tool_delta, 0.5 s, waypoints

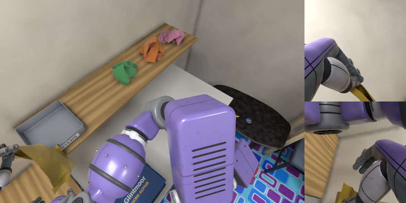R -286 566 23, -36 79 50, -85 -6 -53, 60, tips 15 10 124, 21 84 125, 4 84 125, -13 85 122. L -323 370 111, -25 64 72, 21 77 -61, 0, tips 13 -47 122, 21 -49 125, 3 -48 126, -12 -47 122. Base. Camera 1826, 0 83 56, 100 0 0

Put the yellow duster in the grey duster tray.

R479510556500500501501t500500500i500500500m500499500r500500500 L500500500t508463476i497525486m502515491r500500500 B500500500
